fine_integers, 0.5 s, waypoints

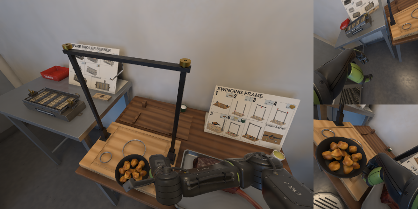R 335 15 866, 3 8 -100, 99 10 4, 0, tips 18 37 122, 19 46 116, 5 41 109, -10 31 72, -20 34 83. L 180 580 1023, -2 -1 -100, -100 -9 2, 42, tips 15 -18 124, 24 -75 125, 7 -76 125, -10 -40 66, -22 -39 60. Base. Head 0 41. Camera 105 3 1435, 76 0 -65, 0 -100 0
33494,1467,86628,-20800,-23102,-1319,0,1758,3692,12153,1945,4607,11552,534,4063,10883,-1033,3123,7223,-1988,3383,8301,17996,58018,102340,23050,-21035,-19,4211,1516,-1827,12436,2395,-7518,12538,656,-7558,12517,-1008,-4048,6603,-2158,-3885,5973,0,0,0,-11,7079

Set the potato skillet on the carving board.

43559,5144,86233,-24519,-19182,-1564,0,1991,6610,10628,2058,3404,10820,610,3457,10169,-993,3212,7637,-1834,3432,8299,17993,57959,102393,23054,-21041,-20,4249,1504,-1838,12436,2418,-7490,12527,641,-7641,12512,-1017,-4011,6557,-2097,-3895,5907,-2,3,0,-17,7079
